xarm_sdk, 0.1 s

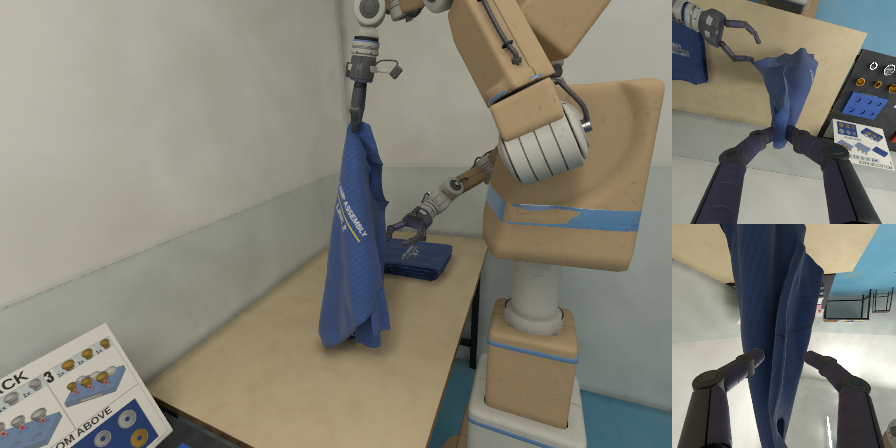R 360 -33 317, 28 92 -26, -96 29 0, 45, tips 0 -31 146, 0 30 147. L 403 99 652, 21 0 -98, -25 97 -5, 1, tips 0 7 146, 0 -11 147. Base. Camera 32 858 692, 48 -82 -31, -87 -48 -9
right.set_servo_cartesian([360.3, -32.9, 316.5, 179.7, 75.0, -107.1])
right.set_gripper_position(300)
right.move_thumb(0.0, -30.7, 146.4)
right.move_index(0.0, 30.4, 146.5)
left.set_servo_cartesian([403.1, 98.6, 652.0, -176.9, 12.0, -164.6])
left.set_gripper_position(6)
left.move_thumb(0.0, 6.6, 146.1)
left.move_index(0.0, -10.8, 147.3)
base.move(0.0, 0.0, 0.0)

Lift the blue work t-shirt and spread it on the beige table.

right.set_servo_cartesian([364.8, -14.0, 308.2, 179.9, 75.1, -107.3])
right.set_gripper_position(302)
right.move_thumb(0.0, -30.9, 146.4)
right.move_index(0.0, 30.3, 146.9)
left.set_servo_cartesian([403.3, 98.4, 652.3, -176.9, 12.0, -164.6])
left.set_gripper_position(0)
left.move_thumb(0.0, -18.0, 131.9)
left.move_index(0.0, 25.0, 124.5)
